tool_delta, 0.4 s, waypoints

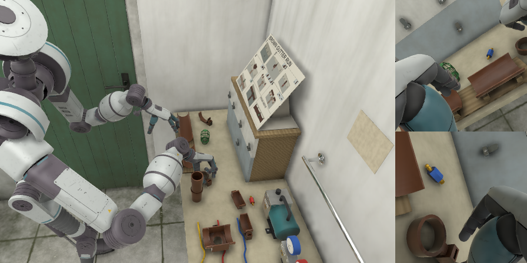R 72 1111 904, 30 87 -40, 80 0 60, 23, tips 21 28 153, 23 88 154, 9 55 93. L -169 1009 1139, 0 100 0, -99 0 -13, 119, tips 21 14 152, 30 -130 154, 6 -130 154. Base. Camera 1161, 1 66 75, 100 -2 0

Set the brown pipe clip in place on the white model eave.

R511500519500501499501t500500500i500500500m500500500 L500500501500500500500 B500500500
